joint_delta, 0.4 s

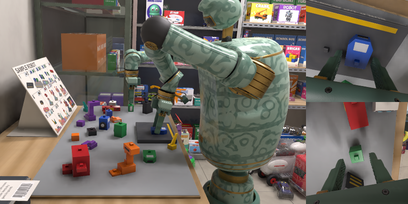R joints 104 69 -97 115 -123 105 6, 446 -337 72, 0 0 -100, 12 -99 0, 47. L joints 125 4 -117 128 -117 73 -76, 339 9 49, 22 0 -98, -3 100 0, 56. Torso joints 273. Base. Camera 436 1020 416, -7 -97 -25, -100 6 5

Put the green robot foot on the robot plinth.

R500499500500500500501500 L553598521539576509405526 B500500500
